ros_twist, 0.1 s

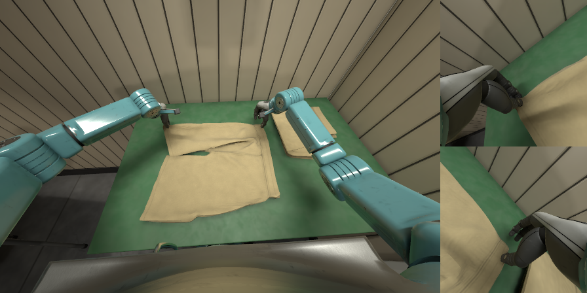R 638 -229 47, 0 0 -100, 99 15 0, 45, tips 14 16 124, 23 77 127, 3 75 126. L 631 206 65, 0 0 -100, -98 -21 0, 0, tips 15 -35 124, 21 -47 125, 5 -47 125. Base. Head -4 54. Camera 142 -5 550, 58 -4 -81, -7 -100 0

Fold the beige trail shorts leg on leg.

right_twist: {linear: {x: 0.000, y: 0.000, z: 0.000}, angular: {x: 0.00, y: 0.00, z: -0.07}}
right_gripper: {position: 0.048}
right_thumb: {thumb_x: 0.000, thumb_y: 0.000, thumb_z: 0.000}
right_index: {index_x: 0.000, index_y: 0.000, index_z: 0.000}
right_middle: {middle_x: 0.000, middle_y: 0.000, middle_z: 0.000}
left_twist: {linear: {x: 0.000, y: 0.000, z: 0.000}, angular: {x: 0.00, y: 0.00, z: 0.00}}
left_gripper: {position: 0.000}
left_thumb: {thumb_x: 0.000, thumb_y: 0.000, thumb_z: 0.000}
left_index: {index_x: 0.000, index_y: 0.000, index_z: 0.000}
left_middle: {middle_x: 0.000, middle_y: 0.000, middle_z: 0.000}
cmd_vel: {linear: {x: 0.000, y: 0.000}, angular: {z: 0.00}}
head: {pan: 0.00, tilt: 0.00}
